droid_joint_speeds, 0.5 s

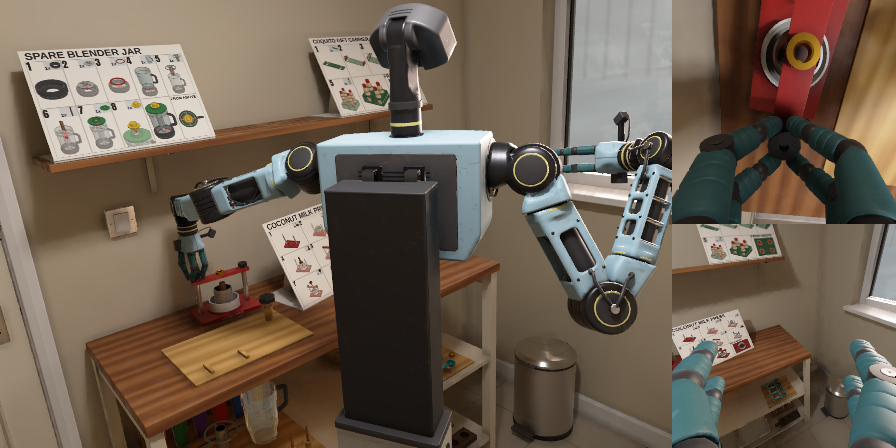R joints -13 22 66 143 -73 88 -112, 340 -315 1341, 76 62 -20, 62 -78 -9, 112, tips 19 -66 131, 19 66 131, -19 66 131, -19 -66 131. L joints -38 69 39 51 -103 79 -161, 201 748 1010, 0 0 -100, -34 -94 0, 2, tips 19 9 131, 19 -9 131, -19 -10 131, -19 10 131. Torso joints 885. Base. Camera -948 -330 1588, 85 43 -29, 43 -90 -8

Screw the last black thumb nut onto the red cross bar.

[0.00, 0.00, 0.00, 0.00, 0.00, 0.00, 0.00, 0.00, 0.000, 0.000, 0.000, 0.000, 0.000, 0.000, 0.000, 0.000, 0.000, 0.000, 0.000, 0.000, 0.04, -0.02, 0.00, 0.00, -0.04, 0.01, 1.10, 0.82, 0.000, 0.017, 0.000, 0.000, -0.019, 0.000, 0.000, -0.022, 0.002, 0.000, 0.019, 0.000, 0.000, 0.000, 0.000, 0.000]
